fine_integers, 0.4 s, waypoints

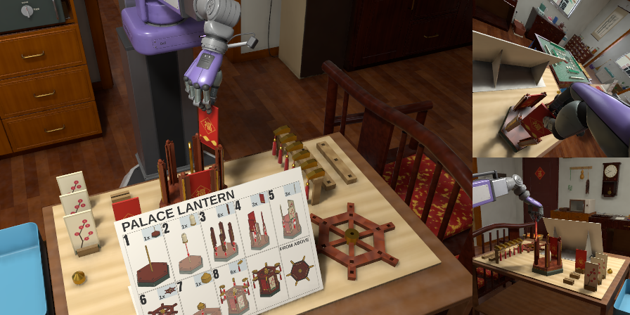R 679 -57 1105, -1 0 -100, 65 -76 -1, 0, tips 17 43 121, 22 59 121, 5 55 121, -8 31 78, -18 32 70. Base. Camera 1677 -376 1803, -72 28 -64, 37 93 -1
67853,-5700,110476,-29419,-10899,222,0,1692,4332,12116,2203,5917,12148,488,5540,12079,-846,3145,7795,-1795,3191,7010,0,0,0

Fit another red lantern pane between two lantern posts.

67393,-5918,103211,-29377,-10886,-339,0,1656,5534,11557,2159,5415,12001,498,4874,11740,-851,3136,7743,-1745,3207,7051,-7,12,0
